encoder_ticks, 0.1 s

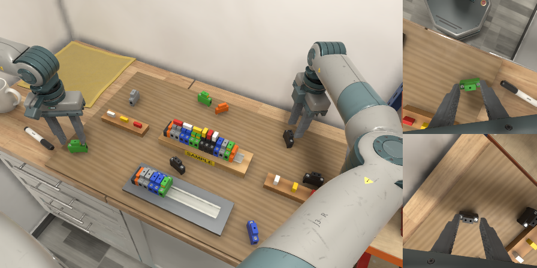R joints 91 26 -96 58 -87 85 -96, 779 -247 90, 1 0 -100, -79 -61 0, 44. L joints 100 65 -110 139 -95 80 -71, 403 306 80, 0 0 -100, -56 83 0, 44. Torso joints 732. Base. Camera 120 -258 748, 57 29 -77, 49 -87 4
3080,2341,950,2704,1063,3011,960,44,3186,2786,801,3635,962,2959,1236,44,732,0,0,2048

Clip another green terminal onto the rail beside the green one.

3080,2341,950,2704,1063,3011,960,44,3157,2783,790,3631,927,2944,1240,44,732,0,0,2048
